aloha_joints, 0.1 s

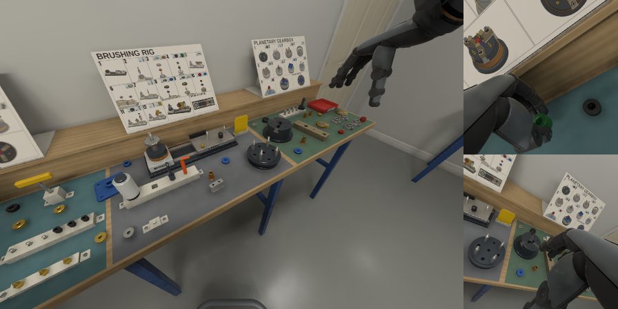R joints 88 102 -50 118 104 -80 34, 510 -291 1209, 0 0 -100, 99 17 0, 96, tips 17 -13 122, 29 106 123, 6 107 125, -18 107 121. L joints -25 65 44 86 58 -68 13, 345 782 920, 1 1 -100, -75 -66 -1, 18, tips 17 -31 123, 25 -65 124, 6 -66 124, -13 -40 59. Torso joints 580. Base. Head 0 42. Camera 134 0 1342, 74 0 -67, 0 -100 0
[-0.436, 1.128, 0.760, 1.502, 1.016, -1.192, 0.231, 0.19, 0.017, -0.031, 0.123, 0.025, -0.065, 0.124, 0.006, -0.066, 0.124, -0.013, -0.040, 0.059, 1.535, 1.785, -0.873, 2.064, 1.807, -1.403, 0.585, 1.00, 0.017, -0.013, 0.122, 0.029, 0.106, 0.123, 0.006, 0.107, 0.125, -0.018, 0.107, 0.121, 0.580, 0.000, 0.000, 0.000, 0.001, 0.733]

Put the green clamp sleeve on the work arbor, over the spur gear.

[-0.443, 1.140, 0.788, 1.523, 1.024, -1.228, 0.240, 0.03, 0.019, -0.053, 0.115, 0.024, -0.054, 0.121, 0.006, -0.055, 0.119, -0.013, -0.041, 0.058, 1.535, 1.785, -0.873, 2.064, 1.807, -1.403, 0.585, 1.00, 0.017, -0.013, 0.122, 0.029, 0.106, 0.124, 0.006, 0.107, 0.125, -0.018, 0.107, 0.121, 0.580, 0.000, 0.000, 0.000, 0.003, 0.733]
